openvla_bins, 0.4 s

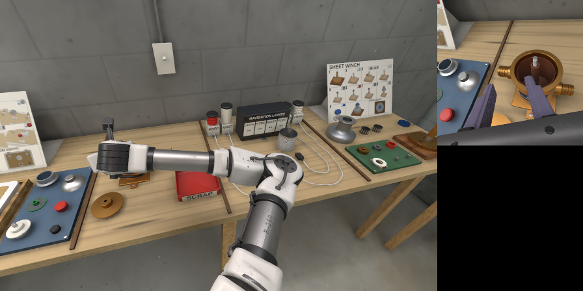R -330 31 608, -50 3 87, 80 -38 47, 42. Base. Head -18 39. Camera 573, 0 -77 -63

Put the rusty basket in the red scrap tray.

134 113 169 126 148 142 97 128 128 128 128 128
